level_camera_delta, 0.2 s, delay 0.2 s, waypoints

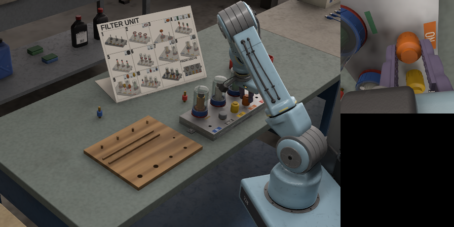R 310 1008 1681, 13 98 13, 72 0 -70, 28. Base. Camera 1918, 2 55 84, 100 -4 0

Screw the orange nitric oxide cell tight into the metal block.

R499500501500499501511 B500500500
